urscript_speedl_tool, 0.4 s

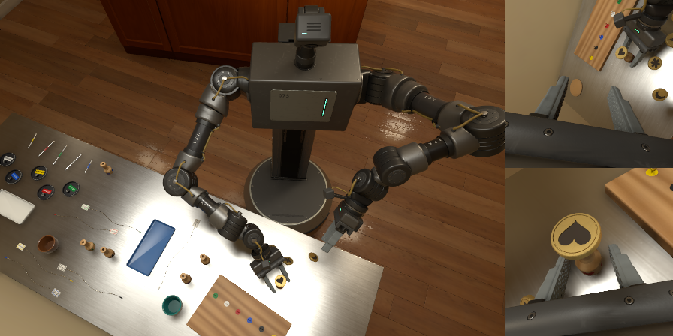R 43 1259 201, 45 60 -66, -82 -1 -57, 53. L 172 977 269, -52 63 -58, 16 74 66, 54. Base. Camera 1275, -4 88 47, 100 4 0

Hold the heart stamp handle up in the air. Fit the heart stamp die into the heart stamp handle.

speedl(in_tool([0.007, 0.000, -0.030, 0.00, 0.00, 0.00]), a=5) # right
rq_move(125) # right
speedl(in_tool([0.000, 0.000, 0.000, 0.00, 0.00, 0.00]), a=5) # left
rq_move(130) # left
set_base([0.000, 0.000, 0.000])
